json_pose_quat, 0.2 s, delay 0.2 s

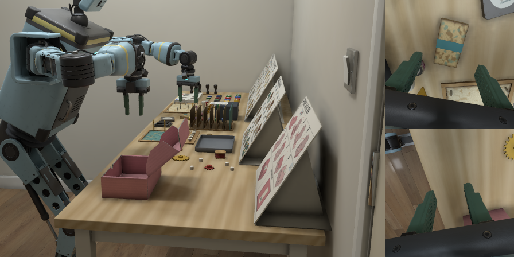R 380 -202 172, 0 -1 -100, 100 0 0, 40. L 470 490 93, 0 1 -100, -96 30 0, 76. Base. Camera 843 -1852 533, -14 96 -24, 99 15 0
{"right": {"position": [0.380, -0.202, 0.172], "rotation": [0.004, 0.707, 0.707, -0.002], "gripper": 0.040}, "left": {"position": [0.470, 0.490, 0.093], "rotation": [0.003, -0.593, 0.805, 0.002], "gripper": 0.076}, "base": [0.000, 0.000, 0.000]}

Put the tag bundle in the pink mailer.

{"left": {"position": [0.469, 0.488, 0.040], "rotation": [0.001, -0.595, 0.804, 0.001]}}
